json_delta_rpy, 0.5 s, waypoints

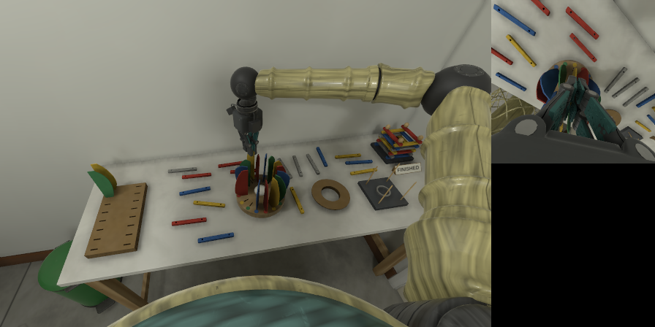R 679 -185 198, -9 -4 -100, 29 -96 1, 2. Base. Camera 127 -22 729, 66 -18 -73, -26 -97 0

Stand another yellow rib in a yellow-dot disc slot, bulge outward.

{"arm": {"position": {"x": 2.3, "y": 1.2, "z": -7.9}, "grip": 0.00}}
